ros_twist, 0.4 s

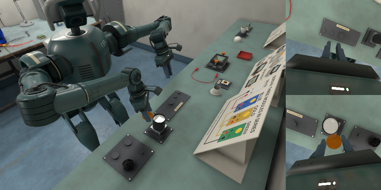R 419 9 122, 25 16 -95, 55 -83 0, 49. L 353 272 158, 34 5 -94, 14 -99 0, 18. Base. Camera 728 -381 671, -49 57 -66, 77 63 -3

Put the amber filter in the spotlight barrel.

right_twist: {linear: {x: 0.019, y: 0.013, z: 0.000}, angular: {x: 0.00, y: 0.00, z: 0.00}}
right_gripper: {position: 0.047}
left_twist: {linear: {x: 0.000, y: 0.000, z: 0.000}, angular: {x: 0.00, y: 0.00, z: 0.00}}
left_gripper: {position: 0.018}
cmd_vel: {linear: {x: 0.000, y: 0.000}, angular: {z: 0.000}}
